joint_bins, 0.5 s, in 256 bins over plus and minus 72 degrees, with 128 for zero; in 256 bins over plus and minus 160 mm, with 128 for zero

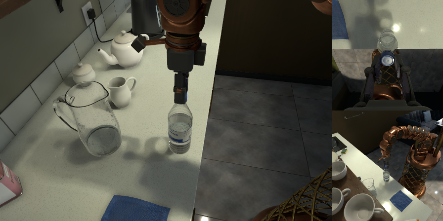R joints -28 9 29 5 -51 35 173, 556 -248 222, 2 -1 -100, -33 -94 1, 30. Torso joints 608. Camera 629 157 584, -6 -69 -72, -99 13 -5

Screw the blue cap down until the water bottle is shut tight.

128 129 126 126 130 130 125 0 128
